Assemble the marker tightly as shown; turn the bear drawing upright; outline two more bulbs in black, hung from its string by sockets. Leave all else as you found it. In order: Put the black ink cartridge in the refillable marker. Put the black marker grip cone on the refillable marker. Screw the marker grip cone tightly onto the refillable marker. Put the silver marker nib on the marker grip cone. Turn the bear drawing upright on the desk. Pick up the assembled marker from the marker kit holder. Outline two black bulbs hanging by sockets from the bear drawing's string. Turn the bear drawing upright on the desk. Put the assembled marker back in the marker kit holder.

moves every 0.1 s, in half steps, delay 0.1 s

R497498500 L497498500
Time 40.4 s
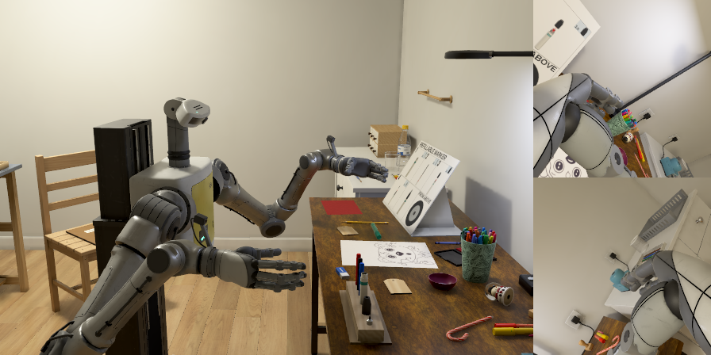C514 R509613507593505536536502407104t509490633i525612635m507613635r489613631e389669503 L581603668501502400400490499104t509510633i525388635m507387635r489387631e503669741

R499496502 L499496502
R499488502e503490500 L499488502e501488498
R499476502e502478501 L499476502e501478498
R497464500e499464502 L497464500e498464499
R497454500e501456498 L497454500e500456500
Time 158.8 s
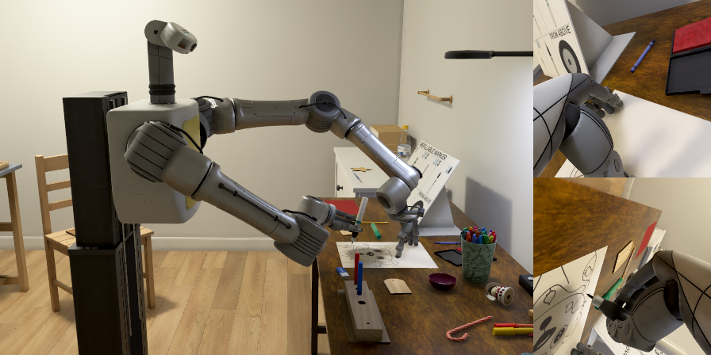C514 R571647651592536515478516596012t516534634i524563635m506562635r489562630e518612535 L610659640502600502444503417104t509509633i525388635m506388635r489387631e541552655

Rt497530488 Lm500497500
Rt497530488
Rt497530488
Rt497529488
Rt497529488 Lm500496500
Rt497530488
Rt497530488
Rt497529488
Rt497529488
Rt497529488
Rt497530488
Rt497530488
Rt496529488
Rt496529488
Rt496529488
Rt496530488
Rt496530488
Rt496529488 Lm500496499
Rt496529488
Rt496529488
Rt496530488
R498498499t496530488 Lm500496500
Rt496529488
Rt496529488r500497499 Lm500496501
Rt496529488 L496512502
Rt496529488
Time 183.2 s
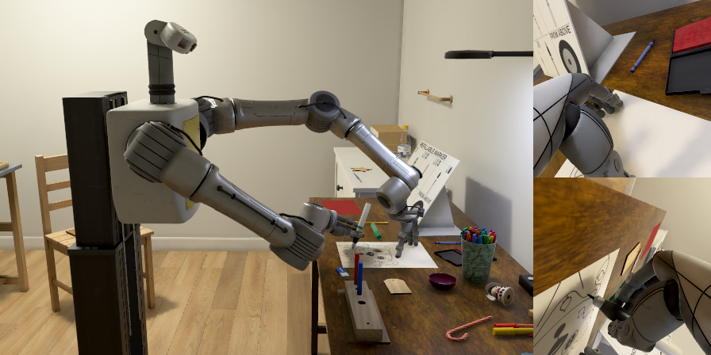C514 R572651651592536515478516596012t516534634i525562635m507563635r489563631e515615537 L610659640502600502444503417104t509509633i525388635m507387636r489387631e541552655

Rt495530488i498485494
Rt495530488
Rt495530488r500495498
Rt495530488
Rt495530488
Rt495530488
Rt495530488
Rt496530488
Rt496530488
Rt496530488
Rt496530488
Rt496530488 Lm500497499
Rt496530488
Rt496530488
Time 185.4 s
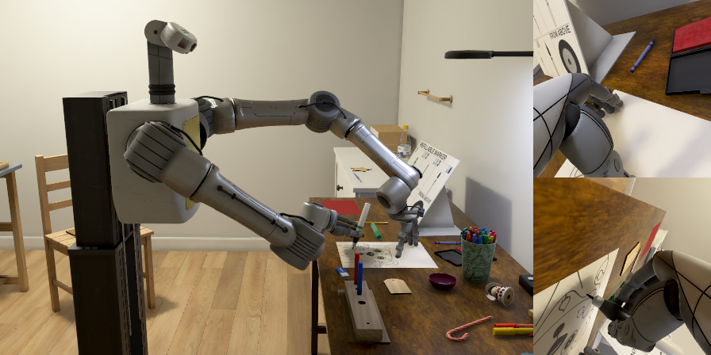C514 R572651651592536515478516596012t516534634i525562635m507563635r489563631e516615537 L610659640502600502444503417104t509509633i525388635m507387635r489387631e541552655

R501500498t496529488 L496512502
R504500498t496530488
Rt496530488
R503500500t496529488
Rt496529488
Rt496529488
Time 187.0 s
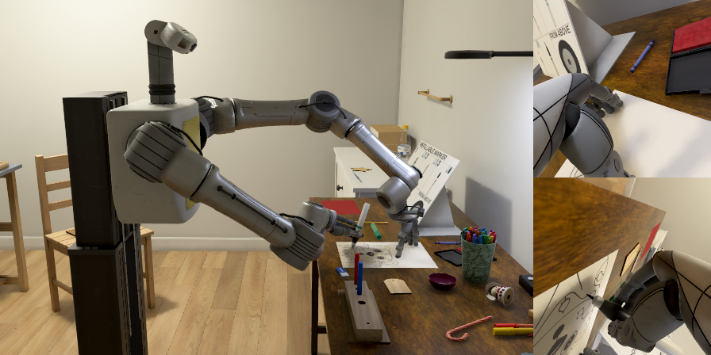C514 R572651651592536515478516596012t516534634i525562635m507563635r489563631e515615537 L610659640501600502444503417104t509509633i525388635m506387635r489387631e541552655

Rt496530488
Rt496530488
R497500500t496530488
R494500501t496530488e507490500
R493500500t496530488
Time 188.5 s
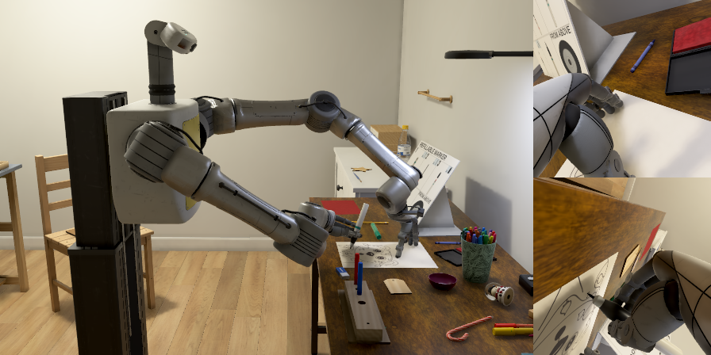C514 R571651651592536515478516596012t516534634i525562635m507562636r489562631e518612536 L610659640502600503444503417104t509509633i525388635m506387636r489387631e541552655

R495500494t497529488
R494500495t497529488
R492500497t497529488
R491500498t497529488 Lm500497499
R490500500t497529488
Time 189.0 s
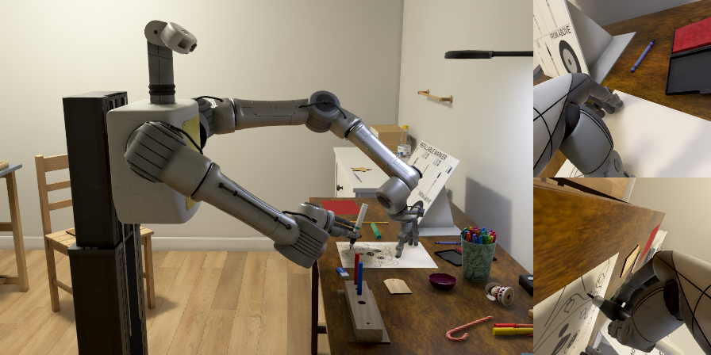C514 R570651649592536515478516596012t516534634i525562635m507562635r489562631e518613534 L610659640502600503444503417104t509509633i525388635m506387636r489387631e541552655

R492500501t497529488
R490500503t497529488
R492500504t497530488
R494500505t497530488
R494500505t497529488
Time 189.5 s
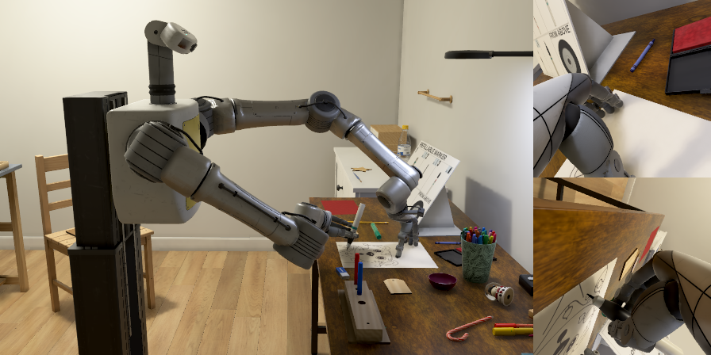C514 R568651650592536515478516596012t516534634i525562635m507562635r489562631e517613534 L610659640501600502444502417104t509509633i525388635m507387635r489387631e541552655

R494498505t497529488
R494498505t497529488 Lm500498501
R492498504t497529488
R493500502t497529488
Rt497529488
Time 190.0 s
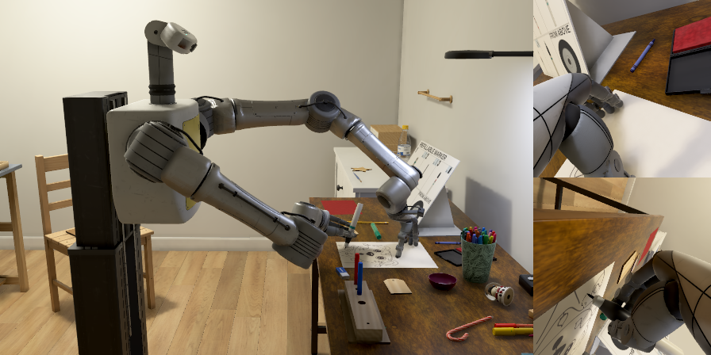C514 R566651651592536515478516596012t516534633i525562635m507562635r489562631e517614536 L610659640501600502444503417104t509509633i525388635m507387635r489387631e541552655

Rt497529488
Rt497529488
Rt497529488
Rt497529488
Rt497529488
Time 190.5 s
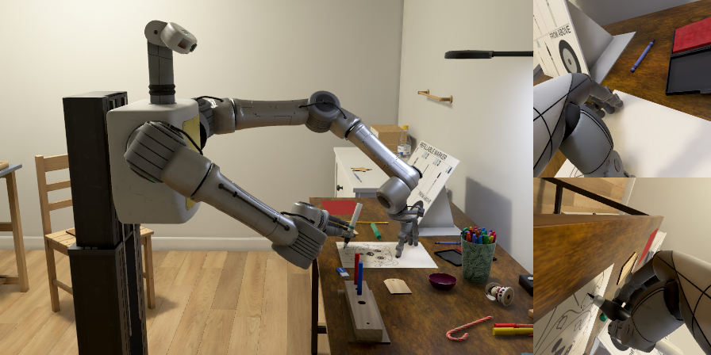C514 R566651651592536515478516596011t516534633i525562635m507562635r489562631e517614536 L610659640502600502444503417104t509509633i525388635m507387635r489387631e541552655

Rt497529488 Lm499497500
Rt497529488
Rt497529488
Rt501518493i498489496m500496499r499499500
Rt501517493
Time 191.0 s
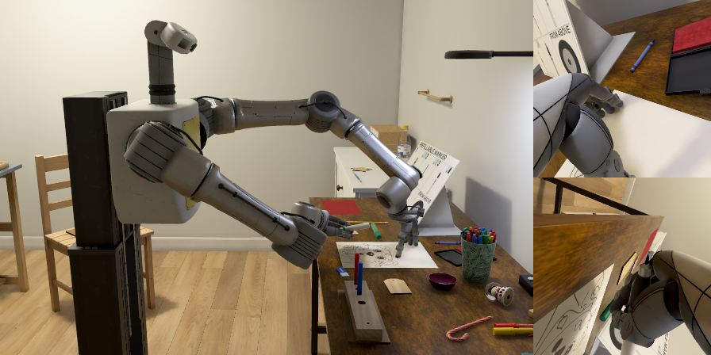C514 R566651651592536515478516596000t519548629i525556633m506555632r489558629e517614536 L610659640502600502444503417104t509509633i525388635m506387635r489387631e541552655

Rt500509497i498492497m500499500r500501501
Rt499503500i498495499m500500501r500501501
Rt499503500m500499501
Rt499504499i499494498
Rt500506498i499493498m500498500
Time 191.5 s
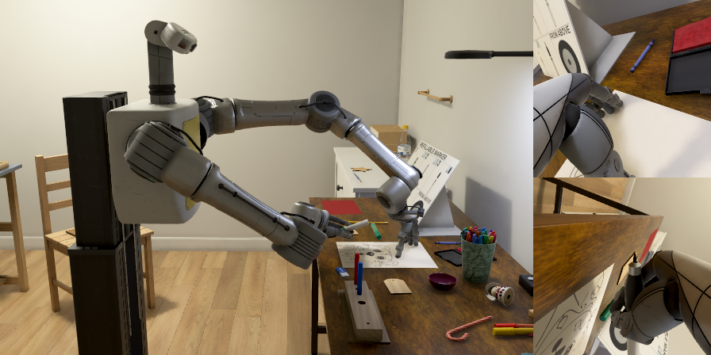C514 R566651651592536515478516596000t518547632i524557634m506555634r489560631e516614536 L610659640502600502444503417104t509509633i525388635m506387635r489387631e541552655

Rt500507498
Rt500507498 Lm500497500
Rt500507497m500498499
Rt500508497i499493497
Rt500508497
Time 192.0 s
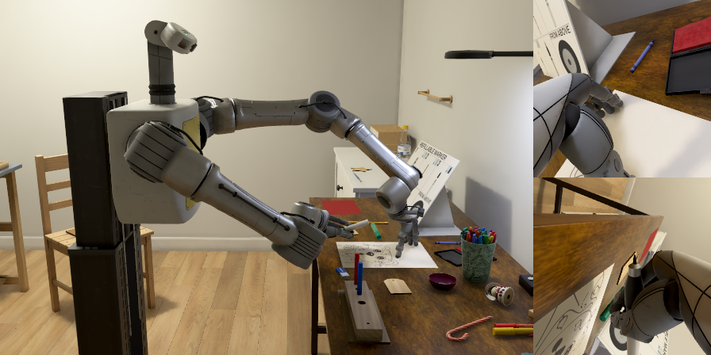C514 R566651651592536515478516596000t518546632i525556635m507554634r489560631e517614536 L610659640502600502444503417104t509509633i525388635m506387635r489387631e541552655

R503498500t500508497
R506498502t500508497
R508500503t500508497
R506500505t500508497
R506498505t500508497
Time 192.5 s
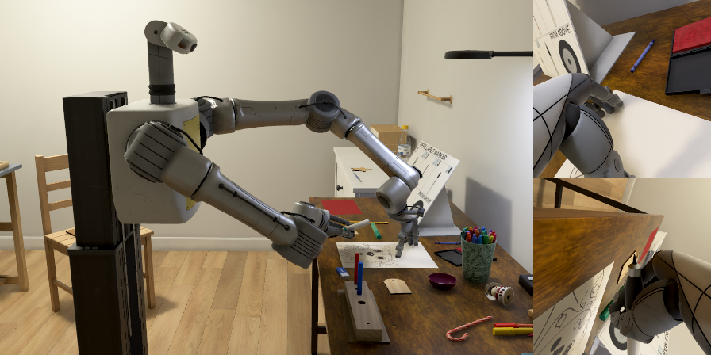C514 R567651652592536515478516596000t518546632i525556635m507554634r489560631e517614536 L610659640501600502444503417104t509509633i525388635m507387635r489387631e541552655

R505498506t500508497
R505500504t500508497e505490506
R506500502t500508497e510484507
R507498500t500508497
R507498500t500508497
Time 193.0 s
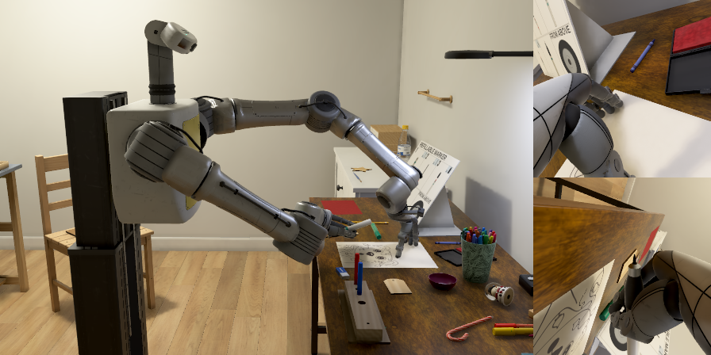C514 R569651653592536515478516596000t518546632i525556635m507554634r489560631e517612538 L610659640501600502444503417104t509509633i525388635m507387635r489387631e541552655

R507498498t500508497
R508498496t500508497
R506500495t500508497
R505500494t500508497
R502500494t500508497
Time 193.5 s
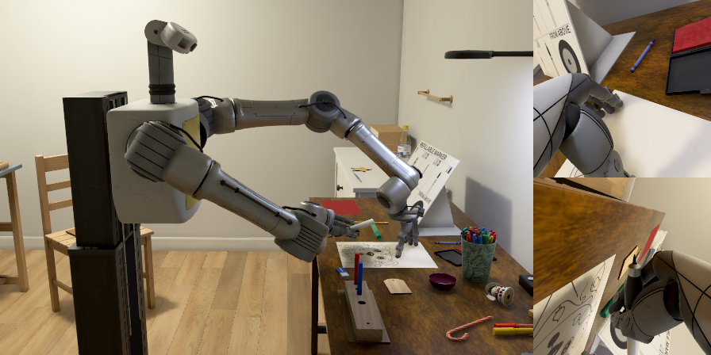C514 R571651653592536515478516596000t518546632i525556635m507554634r489560631e518611538 L610659640501600502444503417104t509509633i525388635m507387635r489387631e541552655

R501498496t500508497
R501498496t500508497
R499498494t500508497
R499500492t500508497
R499500492t500508497
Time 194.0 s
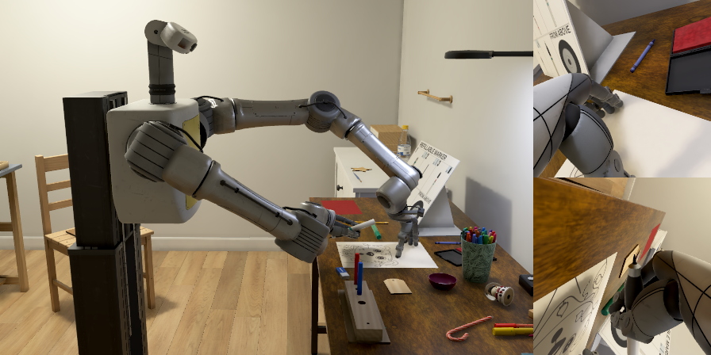C514 R571651652592536515478516596000t518546632i525556635m507554634r489560631e518611537 L610659640501600502444503417104t509509633i525388635m507387635r489387631e541552655

Rt500508497
R498498496t500508497
R498498496t500508497
Rt500508497
R501500498t500508497
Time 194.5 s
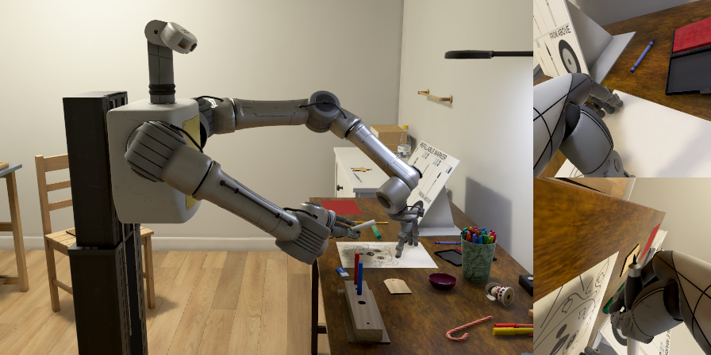C514 R571651650592536515478516596000t518546632i525556635m507554634r489560631e519611535 L610659640501600502444503417104t509509633i525388635m507387635r489387631e541552655

R503500500t500508497
R506500499t500508497
R506498499t500508497
Rt500508497
Rt500508497
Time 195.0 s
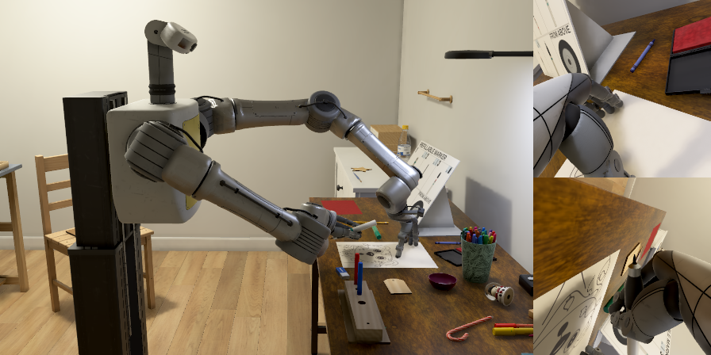C514 R572651650592536515478516596000t518546632i525556635m507554634r489560631e519611535 L610659640501600502444503417104t509509633i525388635m507387635r489387631e541552655

R499500502t500508497
R498500506t500508497
R500498507t500508497
R500498507t500508497 Lm499498500
R500494503t500508497
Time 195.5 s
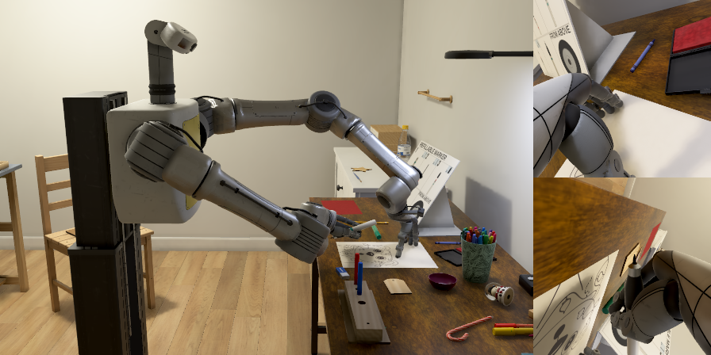C514 R572651651592536515478516596000t518546632i525556635m507554634r489560631e518611536 L610659640501600502444503417104t509509633i525388635m507387635r489387631e541552655

R500490500t500508497
R500488493t500508497
R498490486t500508497
R497492470t500508497
R498494456t500508497
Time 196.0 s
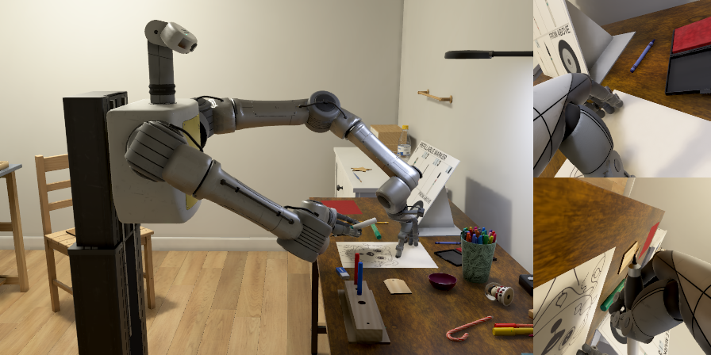C514 R572649650592536515478516596000t518546632i525556635m507554634r489560631e519610535 L610659640501600502444503417104t509509633i525388635m506387635r489387631e541552655

R499494436t500508497e513494437
R497494422t500511496i498492497m499497499r500499500
R499494419t501514494i497490496m499496498
R499496426t501517493i497488495m499495498r500498499
R499498442499502502500t502519491i497486494m500494497r500497499
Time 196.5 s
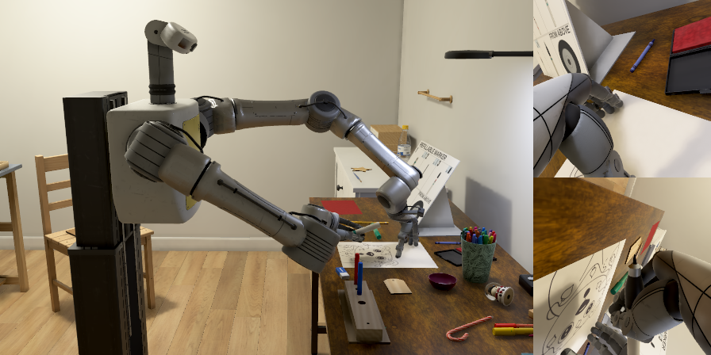C514 R571648633592536515478516596000t518547632i525556635m506553634r489560631e522609519 L610659640501600502444502417104t509509633i525388635m506387635r489387631e541552655

R498498456t502522490i497484493 Lm500498501
R499500469t502521490
R498502476t501515494i495489495m500496498r500499500
R501502486t501514494i493492496r500498499
Rt501515494i494491496
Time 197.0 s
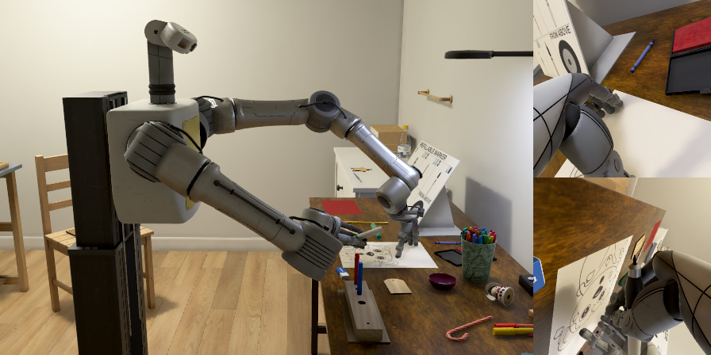C514 R571648623592536514478516596000t518548632i527554634m507552634r489559631e521609508 L610659640502600502444503417104t509509633i525388635m506387636r489387631e541552655

Rt501515494i496488495
Rt501515494r500499500
Rt501515493
Rt501516493
Rt501515493m499495498r500498499 Lm500497500
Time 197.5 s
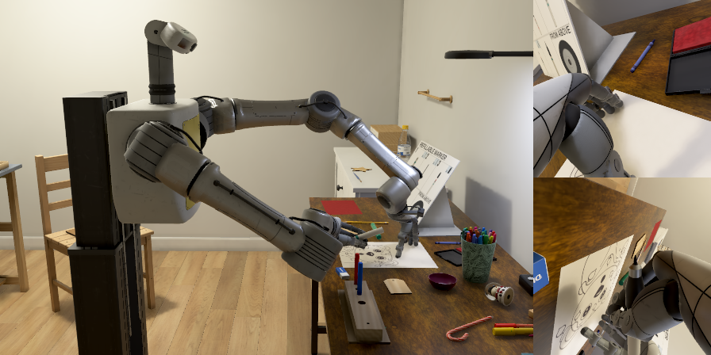C514 R571648623592536514479516596000t518548632i526555635m507552634r488559631e521609508 L610659640502600502444503417104t509509633i525388635m506387636r489387631e541552655

R499500502t501515493i495487494r500497499
Rt501515494
Rt501515494r500498499
Rt501516493r500499500
Rt501515494i499487495m500497498
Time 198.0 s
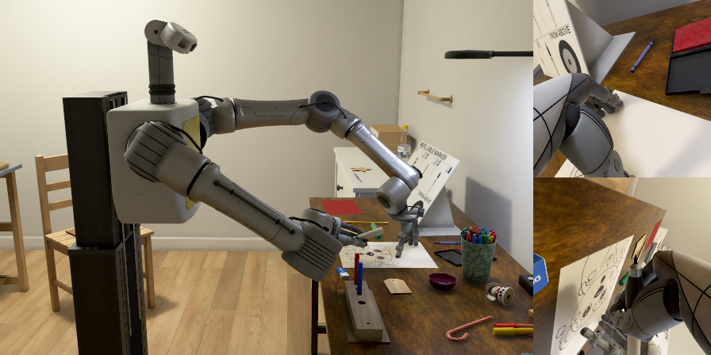C514 R571648623592536514479516596000t518547632i523556635m506551634r488558630e521609508 L610659640502600502444503417104t509509633i525388635m506387636r489387631e541552655

Rt500509496i499490496m500499499r500501500
Rt500509497r500499500
Rt500512495i497489495m500497498 Lm500498499
Rt500509497i498491496m500498499r500499500
Rt500509496r501499500
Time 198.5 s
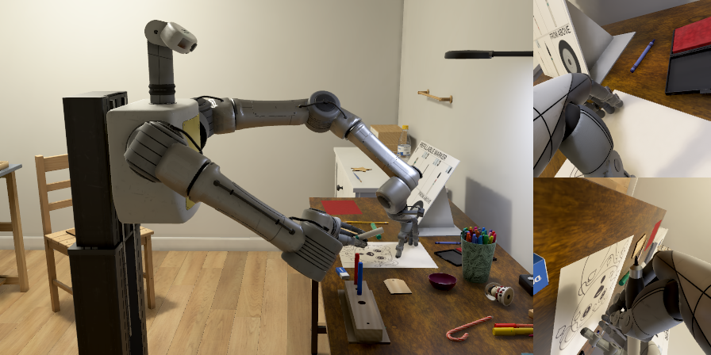C514 R571648623592536514479516596000t518547633i525555635m506552634r488559631e521609508 L610659640501600502444503417104t509509633i525388635m507387635r489387631e541552655

Rt500509496
Rt500509497 L496512502m500498501
Rt500509497r500498499
Rt500509497
Rt500509497
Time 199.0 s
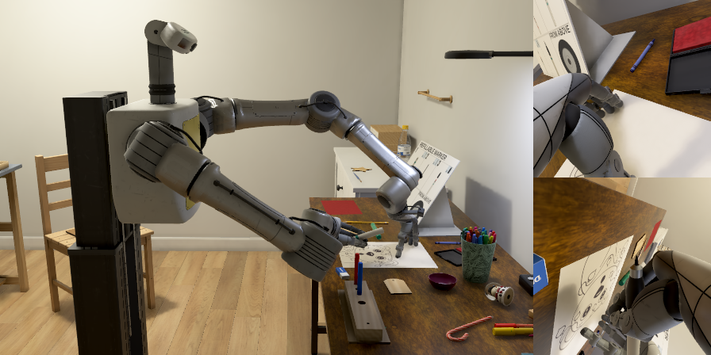C514 R571648623592536514479516596000t518547633i525555635m506552634r489558631e521609508 L610659640501600502444502417104t509509633i525388635m507387635r489387631e541552655

Rt500509497r500499500
Rt500509497
Rt500509497
Rt500509497
Rt500509497r500498499
Rt500509496
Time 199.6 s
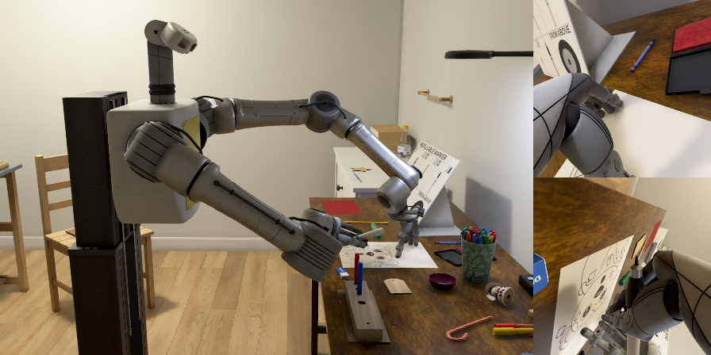C514 R571648623592536514479516596000t518547633i525555635m506552634r489559631e521609508 L610659640501600502444503417104t509509633i525388635m507387635r489387631e541552655

Rt500510496
Rt500509496r500499500
Rt500509497 Lm499497501
Rt500509497
Rt500509497r500498499
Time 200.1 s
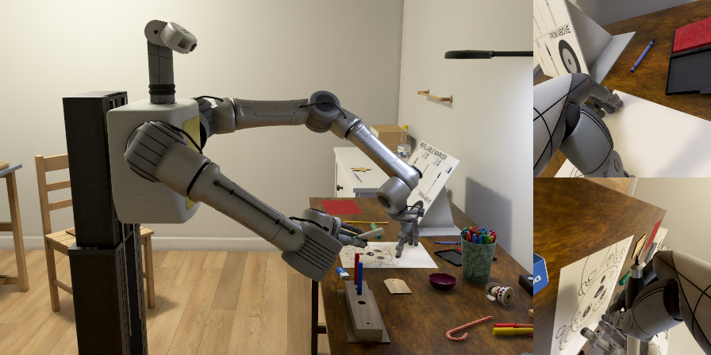C514 R571648623592536514479516596000t518547633i525555635m506552634r489559631e521609508 L610659640501600502444503417104t509509633i525388635m506387635r489387631e541552655

Rt500509497
Rt500509497
Rt500510496 Lm500497500
Rt500510496i498491497r500499500
Rt500510496
Rt500509496
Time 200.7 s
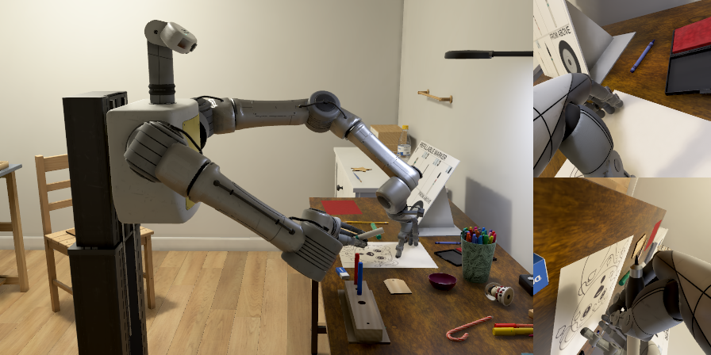C514 R571648623592536514479516596000t518547633i525556636m506552634r489558631e521609508 L610659640502600503444503417104t509509633i525388635m506387636r489387631e541552655

Rt500511495i498489495m500497498r500497499
Rt501515494i497488495m500496498 Lm500497499
Rt501517493i497487494m500495498
Rt501517493
Rt501517493
